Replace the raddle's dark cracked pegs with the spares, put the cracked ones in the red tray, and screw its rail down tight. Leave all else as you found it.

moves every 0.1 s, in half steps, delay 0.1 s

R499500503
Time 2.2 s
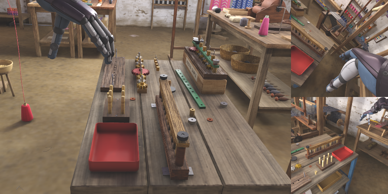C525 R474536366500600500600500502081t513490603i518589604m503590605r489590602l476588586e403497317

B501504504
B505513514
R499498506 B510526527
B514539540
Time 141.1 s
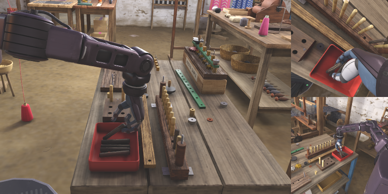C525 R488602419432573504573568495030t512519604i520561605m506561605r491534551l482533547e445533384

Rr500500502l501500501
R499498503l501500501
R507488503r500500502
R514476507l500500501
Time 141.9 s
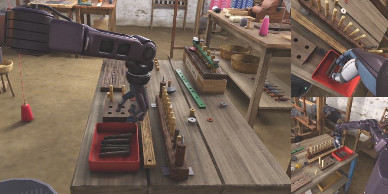C525 R491595423437578504578563496030t512518604i520561605m506561605r491534555l482533549e446530385

R488462590499494462500
R485480599499494460500
R482492603499494460500e514480524
R482496603501494461500e521480534
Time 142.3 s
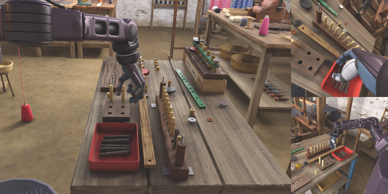C525 R490589440458591501591542499030t512518604i520561605m506561605r491534555l482533549e445527386

R482496603501494461500e526480545
R481498602501494461500e531486557
R481500602501494461500e532488563
R480500600502494463500e533490572
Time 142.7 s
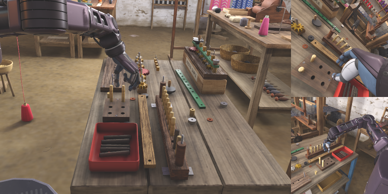C525 R488589459483599500598517503030t512518604i520561605m506561605r491534555l482533549e450523394

R484508588503496472500
R488514568501498483500
R493522541500500493500
R496524519
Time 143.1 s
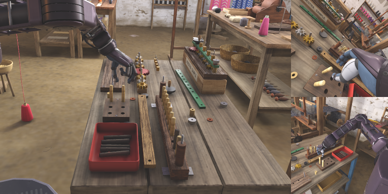C525 R486590474499600500600501506030t512518604i520561605m506561605r491534555l482533549e456522408

R497518507
hold
hold
hold
R497510499t500504500i500496500m500495500
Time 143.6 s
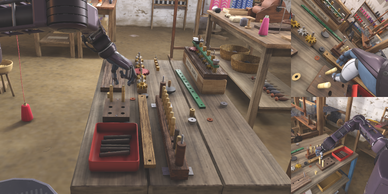C525 R486593476500600500600500506030t512518604i520561605m506561605r491534555l482533549e458524411

R498522501
R498528501m500495500
R499522503t500503500i500496500m500495500
R498514501t500503500m500495500
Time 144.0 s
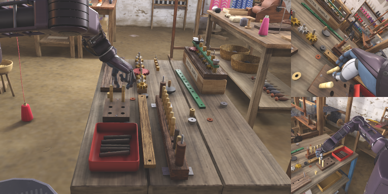C525 R486597476500600500600500506022t512522604i520557605m506556605r491534555l482533549e458526412

Ri500496501m500495500
Rt500503500i500496500m500495499
Rt500503500i500495500m500496500
Rt500504500i500494500m500497500
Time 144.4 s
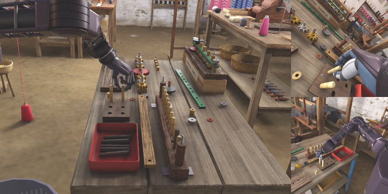C525 R486599476500600500600500506015t512524604i520553606m506551605r491534555l482533549e458527412

Rt500504500
Rt500504500
Rt500501500
Rt501504499i499496499m500497499r500500499
R498496501t501508497i499494498m499495498r500500497l501500498
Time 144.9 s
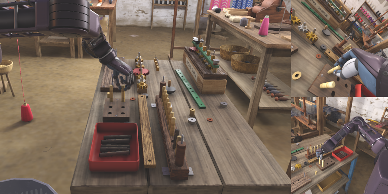C525 R486599476500600500600500506007t512528605i520548606m506548605r491534555l482533549e458527412

R498484501t501511496i499494497m499494497
R501468502
R517452501t501511497i499493498r500500498l500500498
R534448494t501510497m500496499r500500498
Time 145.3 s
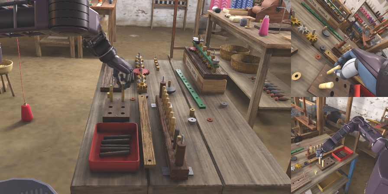C525 R486596476500600500600500506004t513530604i520547605m505545604r491534553l482533548e458525412

R552456463i498492498r500500498l500500498
R559474427i497491496r500500498l501501498
R556488397e467502418
R549496386t500508497i498492497m500498499r500501498l500501498e461512413
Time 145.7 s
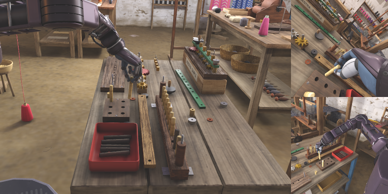C525 R495588470500600500600500506003t513531604i520548606m505544604r492534550l482534545e455523405

R545498383r500501498e457528411
R544498382t500510497i498490497
R546498382r500501498l500501499
R545500383499500498500
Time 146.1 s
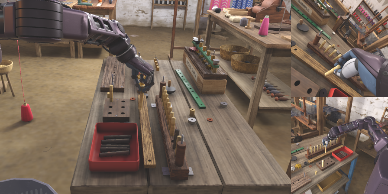C525 R504588448500600500600500506003t513530604i520548606m505544604r492535548l482535544e448527389

R545500383t501509497i498492497r500501499
R545500383t500506498i499493497m501500500
R548498388t500504499i499494498m501501501r500500501l500499501
R551500401t500503499i499495498
